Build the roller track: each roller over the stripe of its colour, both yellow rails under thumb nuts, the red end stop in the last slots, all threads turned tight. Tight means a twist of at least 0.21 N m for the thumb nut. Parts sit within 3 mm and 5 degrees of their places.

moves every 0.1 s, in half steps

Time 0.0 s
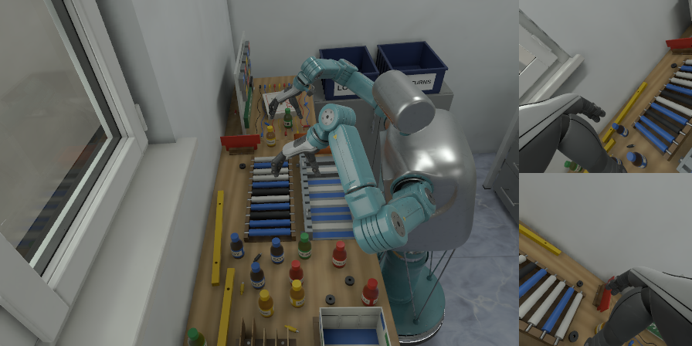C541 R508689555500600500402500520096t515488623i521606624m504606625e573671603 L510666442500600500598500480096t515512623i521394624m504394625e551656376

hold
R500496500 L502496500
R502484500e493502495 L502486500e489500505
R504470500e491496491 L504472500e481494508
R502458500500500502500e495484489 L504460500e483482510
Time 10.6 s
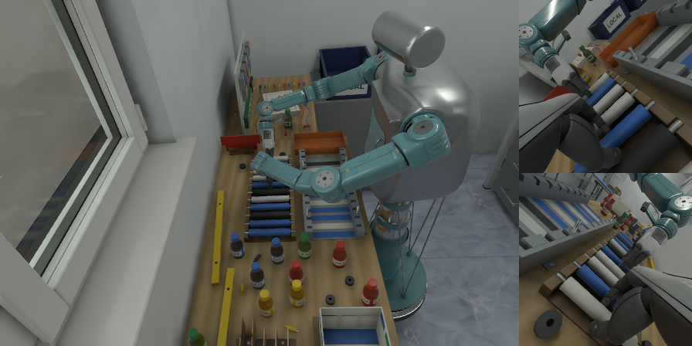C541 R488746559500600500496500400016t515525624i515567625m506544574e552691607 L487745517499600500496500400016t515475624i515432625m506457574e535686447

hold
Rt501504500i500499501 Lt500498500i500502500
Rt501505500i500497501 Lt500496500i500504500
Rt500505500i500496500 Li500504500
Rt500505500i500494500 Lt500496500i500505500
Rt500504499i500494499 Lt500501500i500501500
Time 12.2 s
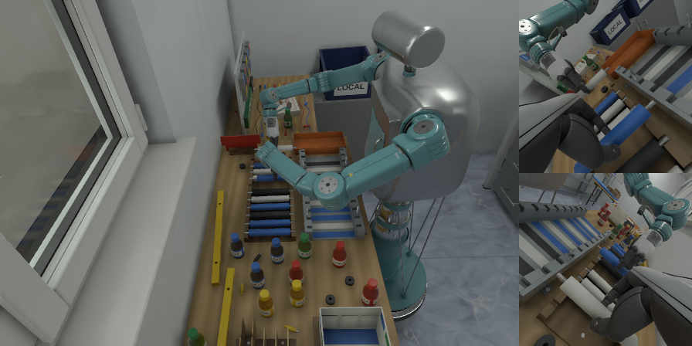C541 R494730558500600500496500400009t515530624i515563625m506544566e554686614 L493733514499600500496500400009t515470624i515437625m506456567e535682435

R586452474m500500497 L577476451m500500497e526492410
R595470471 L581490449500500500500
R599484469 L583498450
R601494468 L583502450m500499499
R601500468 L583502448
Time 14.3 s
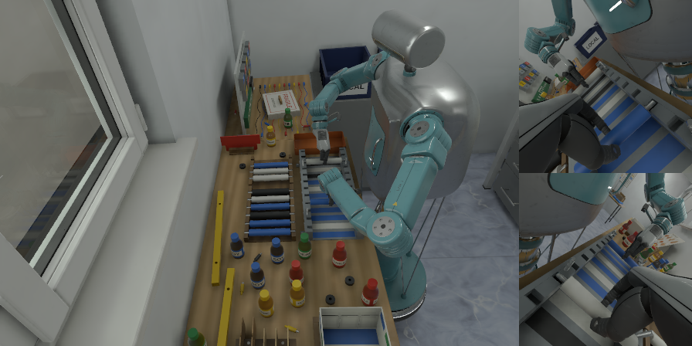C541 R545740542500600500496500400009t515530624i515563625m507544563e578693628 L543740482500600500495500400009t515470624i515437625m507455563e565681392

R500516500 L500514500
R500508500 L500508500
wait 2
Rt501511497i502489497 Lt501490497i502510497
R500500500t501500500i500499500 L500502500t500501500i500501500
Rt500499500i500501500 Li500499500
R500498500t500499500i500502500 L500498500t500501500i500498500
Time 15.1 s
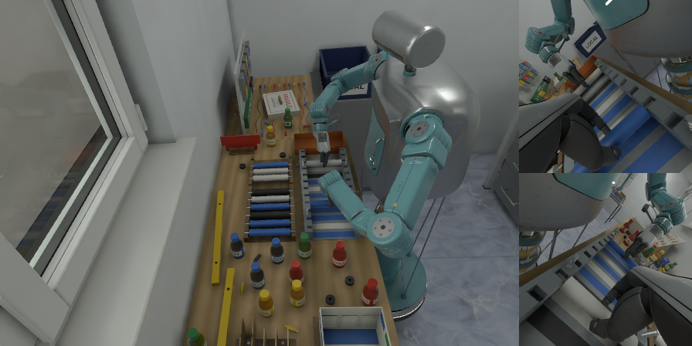C541 R545742541499600500496500400012t515527624i515565626m507544563e578694628 L543742482500600500495500400012t515472624i515435625m507455563e565682392

R498486500t500499500i500502500 L498488500t500501500i500498500
R494468501t500498500i500502500 L490474503t500502500i500498500
R478446498t500497500i500502500 L471458507m500500501
R459432497t500498500i500502500m500499505 L447452514i500498500m500501505
R433442495m500500506 L426460518m500502507
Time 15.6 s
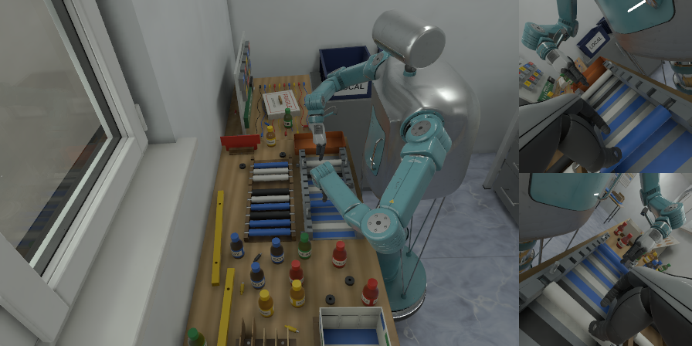C541 R541732541499600500496500400016t515525624i515568626m507544564e573691627 L537734484500600500495500400015t515474624i515433625m507456565e561680394

R413462496m500501507 L412472522500498500500m500501507
R401480493m500500506 L406484523
R397492494m500500505 L406492523t500501500m500499504
R397500494500500500500 L406498523m500500502
R397504494 L406502525500498500500m500500502
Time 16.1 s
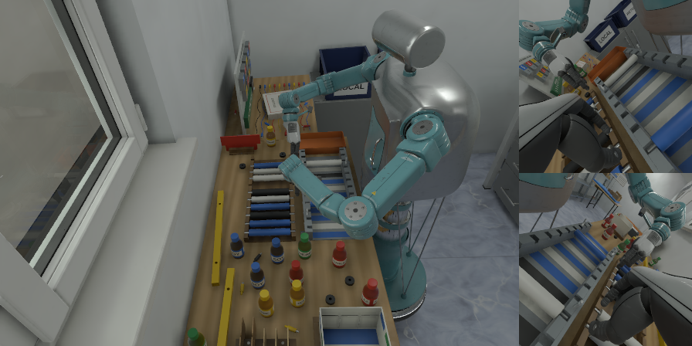C541 R512726540500600500497500400016t515525624i515569626m507544574e559690617 L510730490500600500495500400016t515475624i515432625m507457573e548680407

R397510494500500500500e448488448 L406506525e455498561
R401520495 L406510523e457496565
R409534496 L412522520e463502569
R425548496 L426532518e471506568
R453548497 L451532512
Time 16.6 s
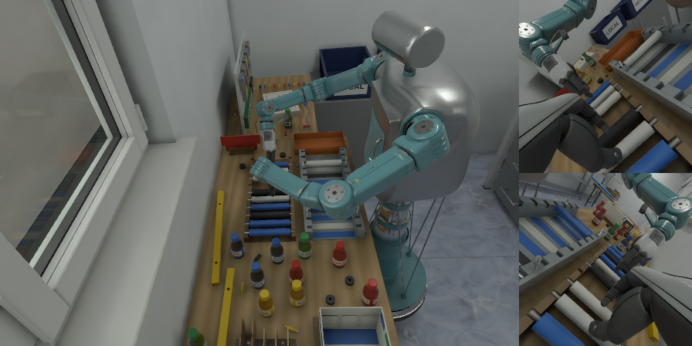C541 R489734538501600500497500400016t515525624i515569626m507544574e547688601 L488735496501600500496500400016t515475624i515432625m507457574e538681425

R480538498 L476528505
R496522500 L494518501
hold
hold
hold
R500512500 L500512498500498500500
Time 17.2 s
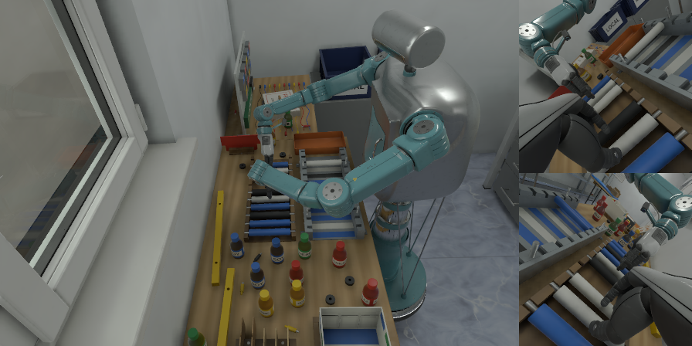C541 R488738538500600500497500400016t515525624i515569626m507544574e546689598 L486738497500600500496500400016t515475624i515432625m507457574e537682429

R500524502 L500524498
R500532500 L500532500
R500532500 L498532500
R500524500 L500524500
R500514500 L500516500
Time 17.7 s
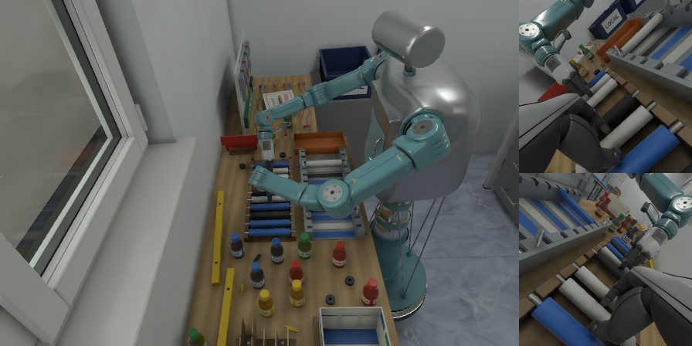C541 R488745538500600500497500400016t515525624i515569626m507544574e547692596 L486745496500600500497500400016t515475624i515432625m507457574e538685430

R500508500 L500508500
Lt500501501
Rt500498500 Li500498501
Ri500502500
hold
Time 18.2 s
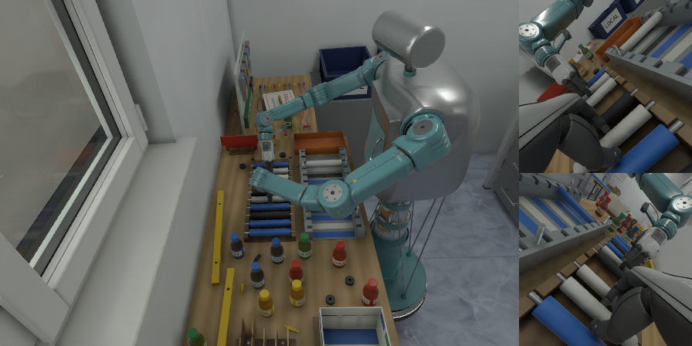C541 R488746538500600500497500400014t515526624i515567625m507544574e547692596 L486746496500600500497500400015t515475624i515432626m507457574e538686431

Rt500501501i500498500 Lt500497500i500502500
Rt500503500i500496500 Lt500495500i500506500
Rt500504500i500496500 Lt500494500
Rt500502500i499500500 Lt500499500
Rt500507498i501493498m500500499 Lt501492498i501508498
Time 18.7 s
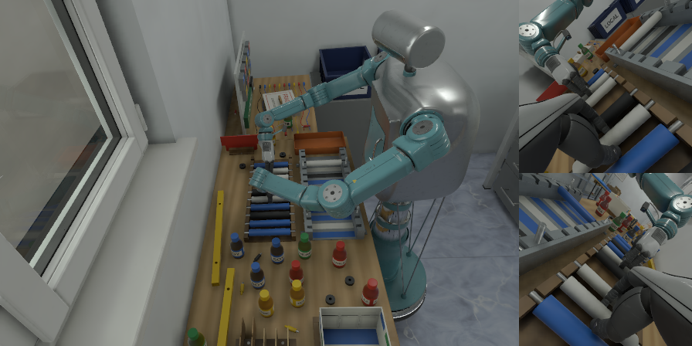C541 R488746538500600500497500400011t515528624i515565626m507544574e547692596 L486746496500600500497500400011t515472625i515435626m507457574e538686431

Rt501515496i502485496m500500497 Lt501484495i502516494m500500497
R500498500t502520493i504479493 L500498500t502478493i503521492
R500488500m500500497 L500484500t502479493m500500497
R502474500t502521494i503480493m500500497 L502464498t502478493i504521493m500500497
R506454497t501520494m500500497 L509438493500498500500m500500497
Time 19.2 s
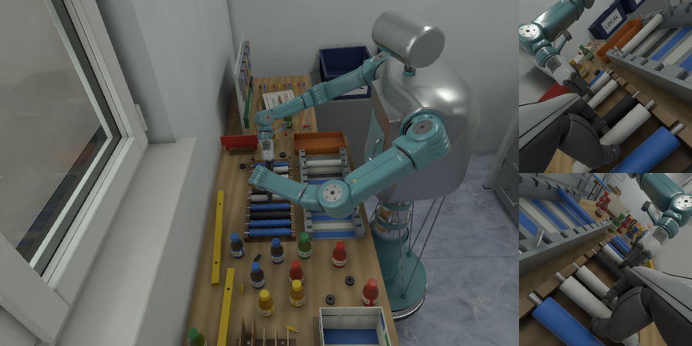C541 R488744538500600500497500400009t516530624i517564625m507544570e547691597 L486743496500600500497500400009t515471624i515437625m507457570e538684429

R515438492m500500497 L521418488m500500497
R532434484 L538414478e511462438
R548442478m500500497 L557424467m500500497
R563458471 L572444458
R573476466m500500497 L581462451m500500497
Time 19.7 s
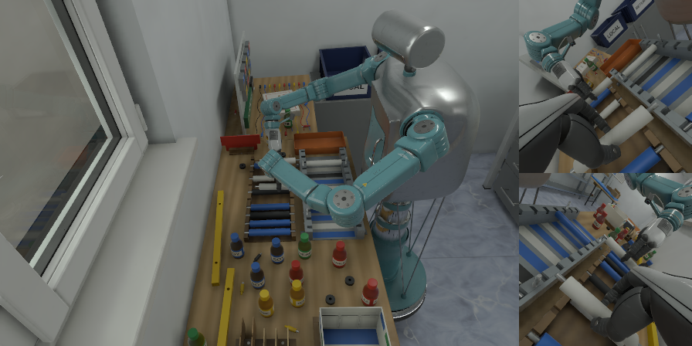C541 R496730535500600500496500400009t515530624i516564625m507544566e549689604 L496724491500600500498500400009t515471625i517437626m507457566e542676413

R576490463e519508522 L587480448
R578498463 L590492445
R578500463t503520493m500501499 L590498445t503478492m500499499
R578500463 L590500445
R579500465 L590500445
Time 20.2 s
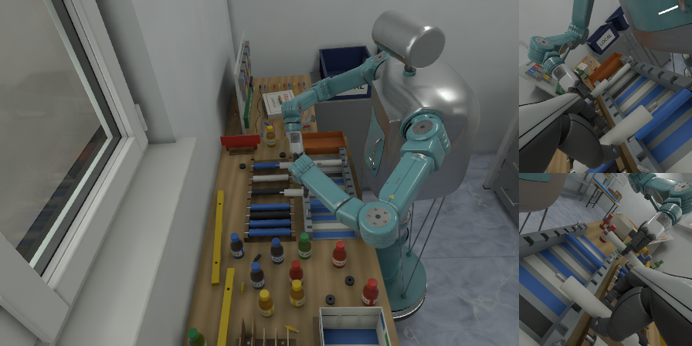C541 R516728525500600500496500400009t515530624i516564625m507545563e553692607 L519720476500600500498500400009t515470624i517437626m507456563e559673393

R579502465 L589502448
R578506463 L583508450
R576510463 L574518457
R569516466 L549542470
R559522471 L524562485t504479493i502521492m500499500
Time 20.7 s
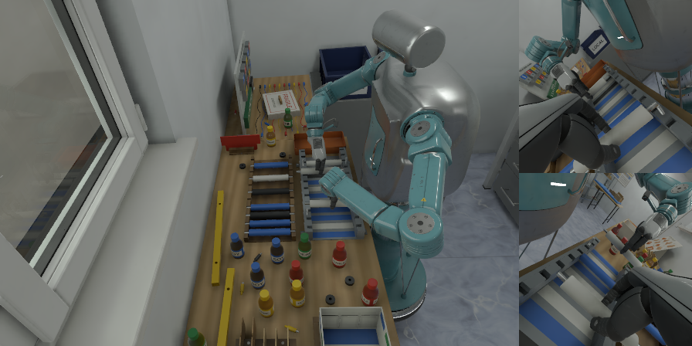C541 R539730514500600500496500400009t516530624i516564625m507545563e556698605 L542725463500600500498500400009t515470624i517437626m507456563e578667381

R536524484 L507560495e502512502
R517520492 L502542498e494508505
R506512497 L500520500
R502504500 L500506500
hold
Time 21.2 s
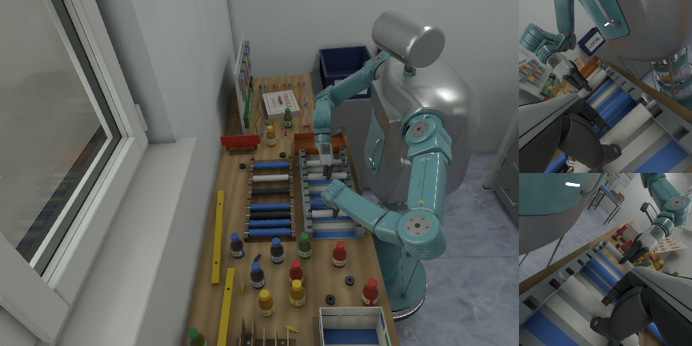C541 R544734512500600500497500400009t516530624i516564625m507545563e559701604 L543734462500600500498500400010t516471624i517437626m507455563e579669381

hold
R500512502 L498514500498502502500
R498524504498500502500 L498526500498502504500
R498530504 L500532500
R500528502 L500530500
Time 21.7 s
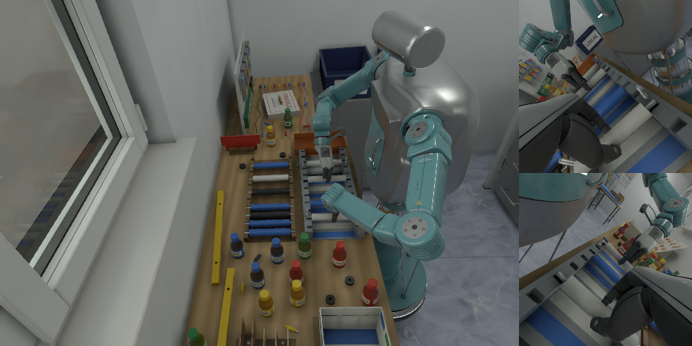C541 R544739512499600499497499400009t516530624i516564625m507545563e561703605 L542740462499600499497499400010t516471624i517437626m507455563e578671382

R500524500 L500522500
R500516500 L500514500
L500508500
hold
R500500500t501519494
hold
R500500500t501514496i502484495 Lt502484495i501516494
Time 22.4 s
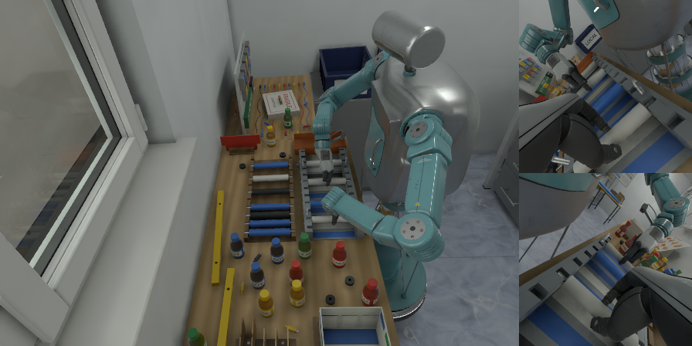C541 R544742512499600499497499400009t516531624i516564625m507545563e562704605 L542742462498600499497499400010t517471624i517437626m507455563e578672382

Rt501505499i501495499 Lt500494499i500505499
R500498500t501500500i500501500 L500500500t500501500i500499500
Rt500499500i500501500 Lt500501500i501499500
R498496500t500498500i500501500 L498498500t501501500i501498500
R496486500t500498500i500502500 L498486500t500502500i500498500
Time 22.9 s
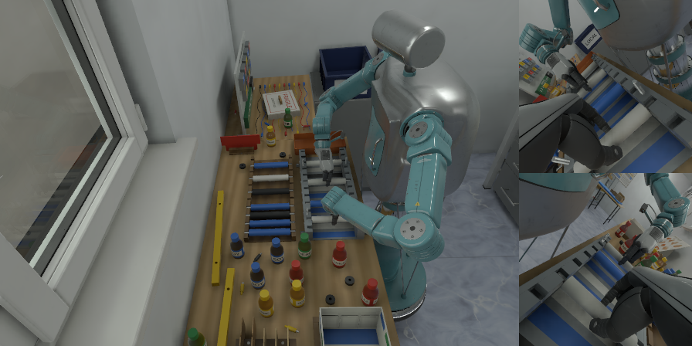C541 R544742512499600499497499400013t516528624i516567626m507545563e562704605 L542742462499600499497499400014t517473625i517434626m507455563e578672382

R490474503t500497500i500503500 L496470500t500504500i500496500
R471460509t500498500m500500501 L480446498m500500501
R445452516i500501500m500499505 L459432495t499501500i499498500m500501505
R422460521t500499500m500498507 L433440492m500502507
R410474524m500499507 L414460490t499499500m499501507
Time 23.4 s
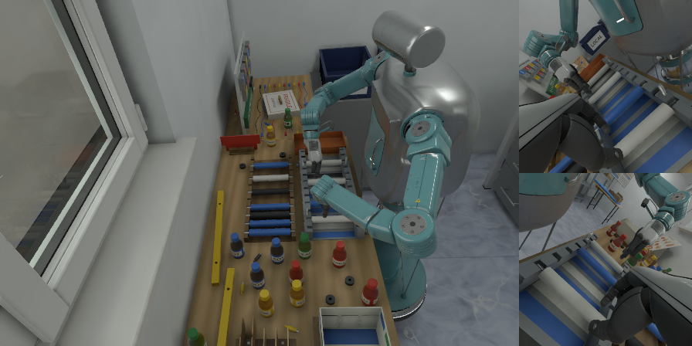C541 R531732516499600499497499400015t516526624i516569626m507543569e556698605 L531728461498600499497499400017t516476625i516431626m507457569e575669383

R404486525m499500506 L402480487m499500506
R402492527m499500502 L398494485m500500502
R402496527m500500502 L396500486500500500500m500500502e440512539
R404500527m500500502 L398504487m500500502e438508543
R402500525 L398508487
